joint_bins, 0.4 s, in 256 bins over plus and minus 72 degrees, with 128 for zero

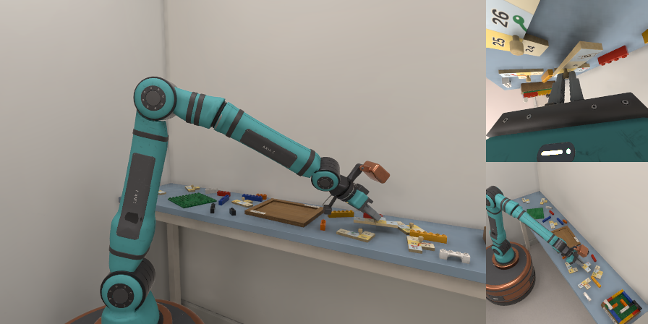R joints 65 7 112 31 12 -35, 419 -711 55, 42 -65 -63, 84 54 0, 10. Camera -596 -708 373, 90 41 -15, 42 -91 0

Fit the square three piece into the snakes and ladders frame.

128 127 128 125 129 131 1
